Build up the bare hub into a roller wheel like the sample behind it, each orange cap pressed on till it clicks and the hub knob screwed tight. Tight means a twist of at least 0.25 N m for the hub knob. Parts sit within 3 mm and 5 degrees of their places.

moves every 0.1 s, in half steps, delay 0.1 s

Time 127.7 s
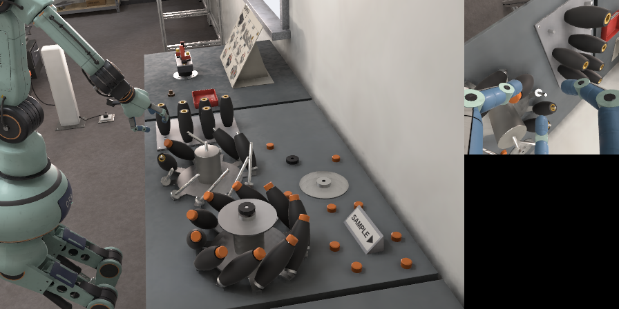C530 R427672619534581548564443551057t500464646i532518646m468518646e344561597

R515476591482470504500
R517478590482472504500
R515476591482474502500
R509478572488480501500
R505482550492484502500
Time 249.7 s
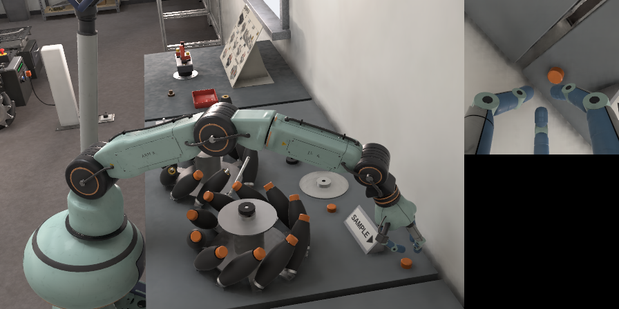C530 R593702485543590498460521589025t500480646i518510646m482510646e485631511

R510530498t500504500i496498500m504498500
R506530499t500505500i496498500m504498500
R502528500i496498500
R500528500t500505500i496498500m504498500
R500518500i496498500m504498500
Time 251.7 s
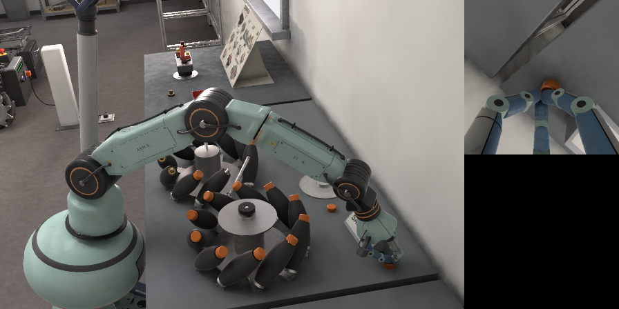C530 R584711485543590498460521589003t500490647i507504646m491505647e481622512

R472502502
R472502502
R472502502i506503503
R476502503
R486502501i507504503
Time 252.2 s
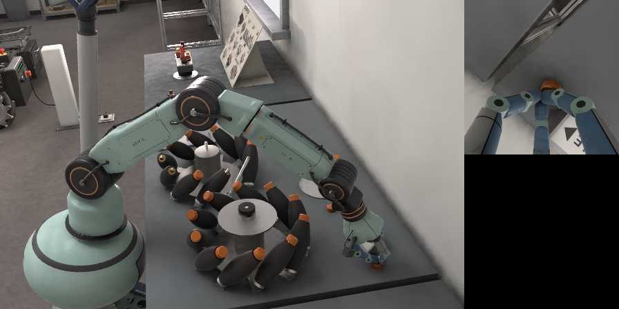C530 R575711486543590498460521589003t500490647i507504646m491505647e476615513

R496500501
R500486500
R500474500i507504503
R500478500i502501501
Ri497498499
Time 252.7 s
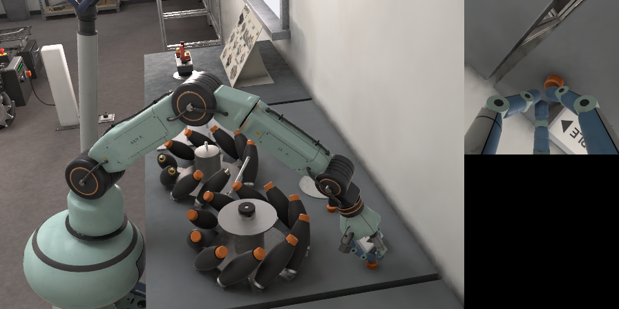C530 R574708486543590498460521589008t500490647i513507649m491505647e475612513

Ri496498498
R502500500i496498498
Rt500494500i503502499m495503500
R502496500501504506500t500484500i513508500m486508500
R502490500504510511500i513508500
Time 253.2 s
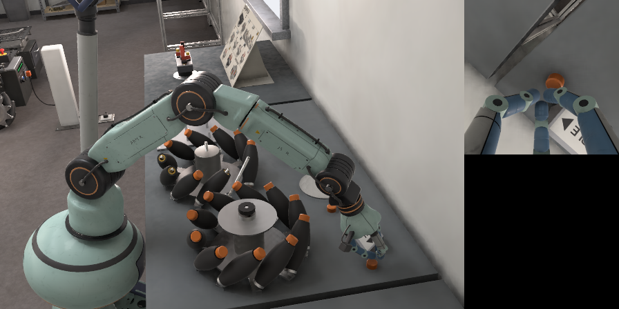C530 R574707486542591498460521589006t500489647i510506647m490505647e474612514

R500488502506516517500
R498490502505520522500
R496492501505520523500
R496496499507520523500
R496498499505518522500
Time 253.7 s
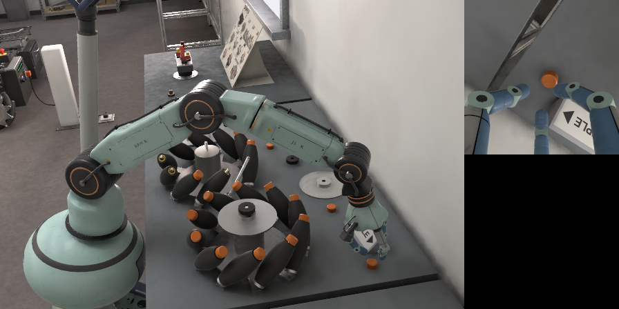C530 R573705486524597497473510596036t500474647i523513647m477513647e478617513

R496502501504518520500
R498506500506520521500
R500510500506520521500
R500514500504516518500
R500514500503510514500
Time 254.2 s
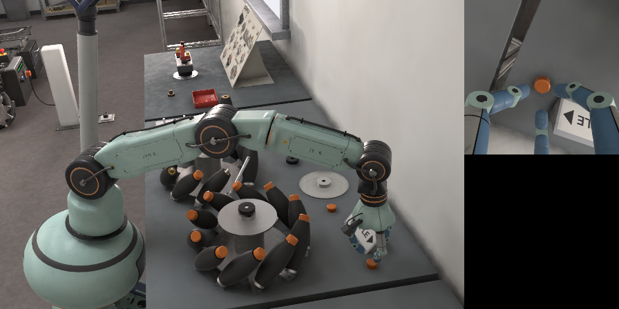C530 R572706486505600499490501599037t500474647i523514647m477513647e485632511

hold
hold
hold
hold
R500516500500502500500
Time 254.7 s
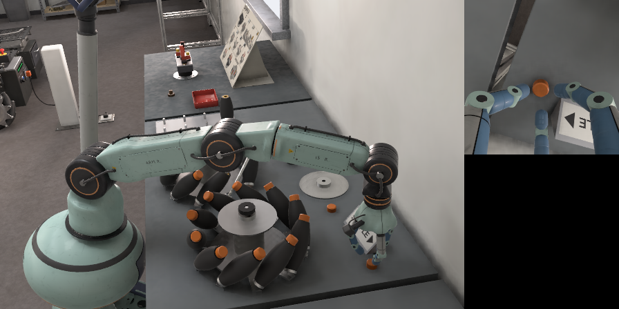C530 R571707486500600500493500600037t500474647i523514647m477513647e488641510

R500530500
R502534500
R500530500
R500518500
hold
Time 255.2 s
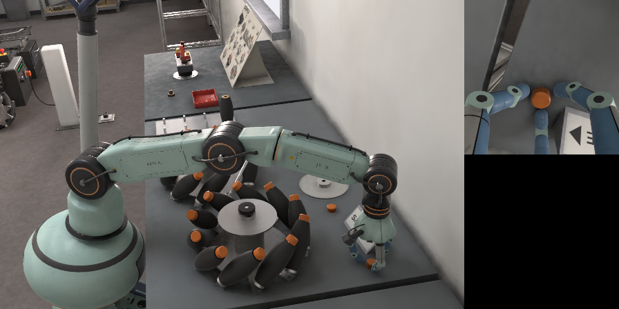C530 R572715486500600500493500600037t500474647i523514647m477513647e488643510

hold
Rt500505500i495497500m505497500
hold
Rt500505500i495497500m505497500
Rt500505500i495497500m505497500
Rt500504499i495497498m505497498
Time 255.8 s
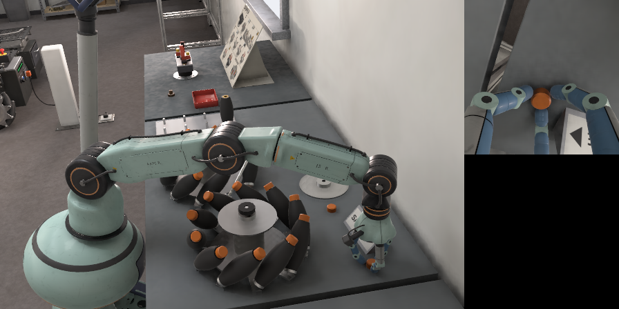C530 R572715486500600500493500600026t500479647i518511647m482510647e488643510

Rt500511496i486492493m514492493
R500496500t500515493i482489489m519489489
R498480502500500502500t500513494i485491492m516491491
R495462507498502502500t500511494i487492493m514492492
R485450526495508507500t500508496i491494495m510494495
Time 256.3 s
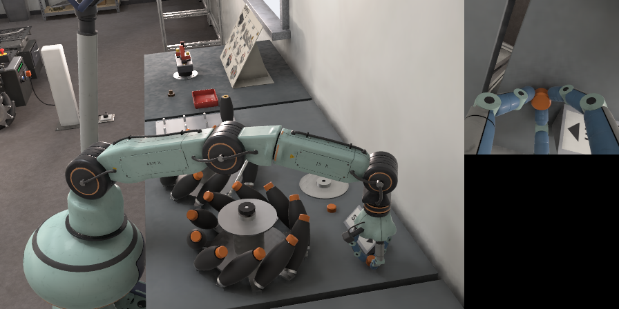C530 R571712486500600500494500600020t500482646i515509646m484509646e488642510

R469444547492514512500t500507497i491495496m509494496
R458442564490518512500t500509496i490494495m510494495
R450442574491520514500t500511495i487493493m513492493
R445446577489520517500t500512494i486492492m514491492
R442454576489520517500t500513494i485491492m515491492
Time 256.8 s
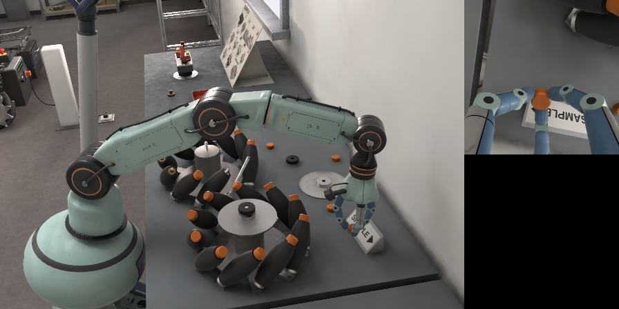C530 R561696501489599493508508599020t500481646i515509646m484509646e484625520

R441456578489522517500
R438460576490522519500i485491492m516490491
R436464577488522519500
R436468577488522519500
R433472578490522519500
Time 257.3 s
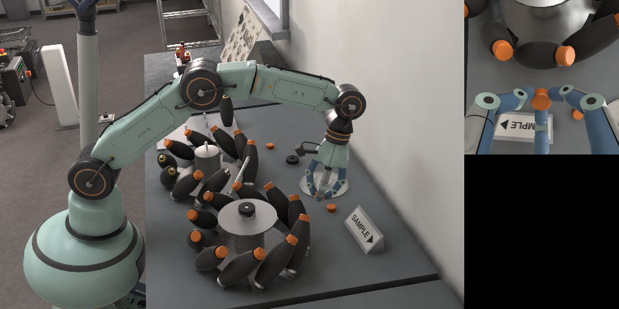C530 R543685522473595486526521594020t500482646i515509646m484509646e476611532

R431476578490524519500
R428480576488524519500
R426486575488524519500
R425490573488526521500
R421496572488526521500
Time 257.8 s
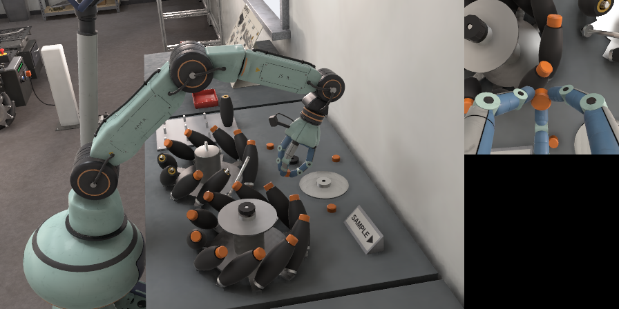C530 R525680541457589484540535584020t500482646i515509646m484509646e469603541

R420502568488526519500
R418508566488526521500
R417516562488526521500
R422522555488526521500
R436526538491520516500
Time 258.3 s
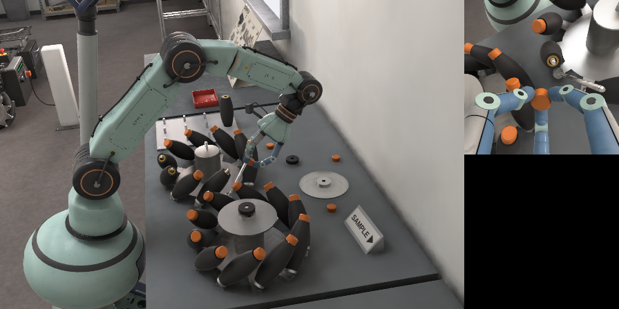C530 R500681561436576487552555566020t500482646i515509646m484509646e464599547

R455524520494514509500
R477516507497508505500
hold
hold
hold
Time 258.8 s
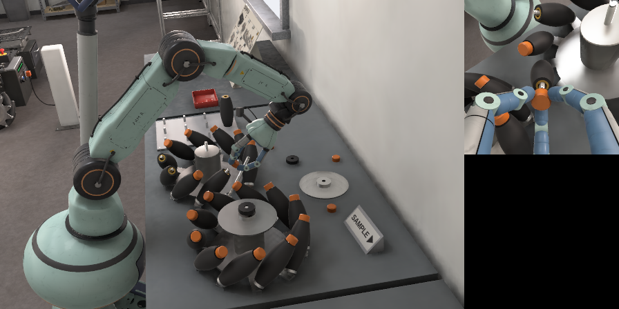C530 R492685565430571489553561559020t500482646i515509646m484509646e464598549

R492508502501500506500
R484518501500502508500
R481522498499502506500
R481520498
R481520498i486490492m515490491
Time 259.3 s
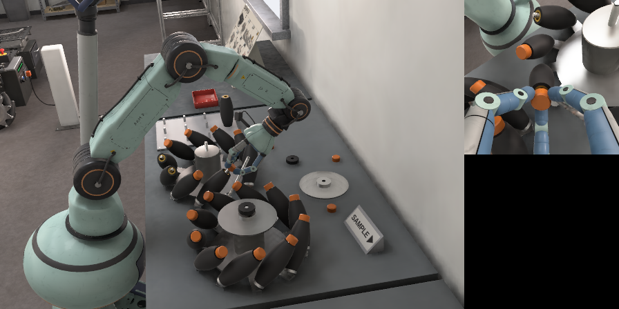C530 R489688565427568490551563558020t500482646i515509646m484509646e465600549

R483518497
R489512498
R492506500t500514493i485491492
R498500500t500516492i483491491m516490492
R504494501t500517492m517490491
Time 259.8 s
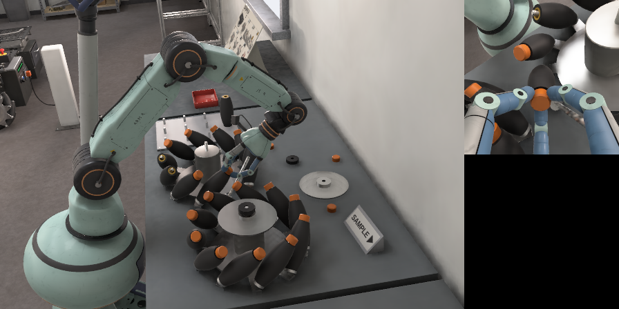C530 R487691564427568490551563558019t500481646i515508645m485508645e464599549

Ri483490490m518489490
R504496501t500515493i485490492m517489491
Ri484489491m518488490
Ri485490491m517489490
Rt500511495i489492494m513492493
Rt500504498i496497498m504497498
R504496501t500499500i501501500m499501500
R506496501t500497500i503502500m497502500
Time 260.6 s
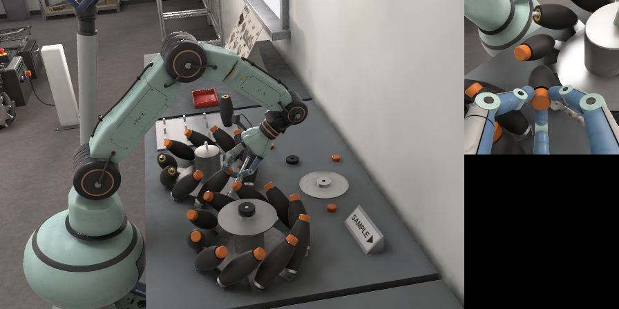C530 R487690565427568490551563558021t500481646i515509646m483509647e464599549

R506494501t500496500i504502500m496502500
R513486503502498498500t500483500i516509500m485509500
R522476506503494495500m486508500
R523462513506488491500i511506500m490506500
R521450522511482483500t500497500
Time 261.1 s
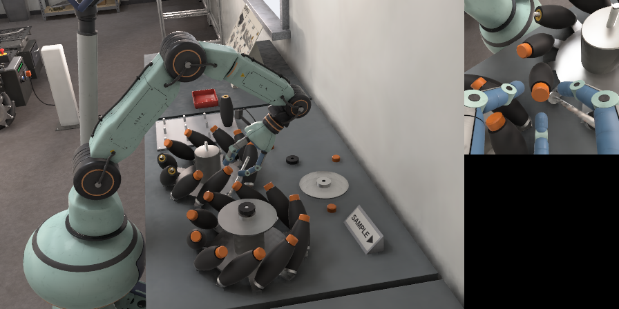C530 R491686566429570489551561561053t500464647i529517646m470517647e464599549

R510444529512478479500m499501500
R499446533512478479500
R493446536514476481500
R489448537514476481500
R487452537512478479500
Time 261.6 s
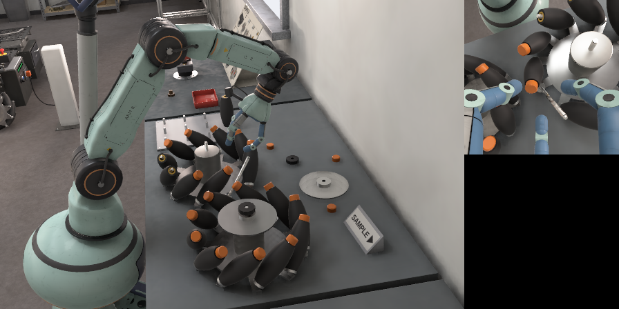C530 R492672574447583485546543578057t500463647i531518646m468518647e453590550

R487454535510480481500
R490462529509484486500
R494472520508488490500
R498486509505494495500
hold
